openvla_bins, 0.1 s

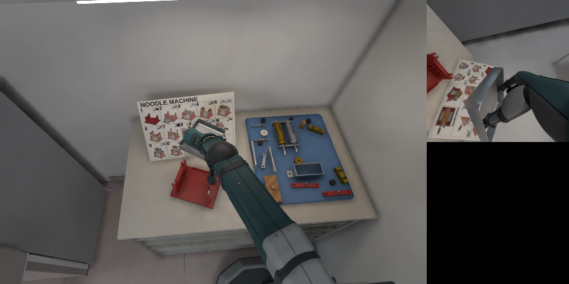R -36 -11 783, 24 -7 97, -89 -41 20, 50, tips 17 3 127, 16 93 127, 6 44 74. Base. Camera 1012, 0 -53 -85

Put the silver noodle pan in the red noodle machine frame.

119 150 130 126 124 124 253 128 128 128 128 128 128 128 128 128 128 128 128
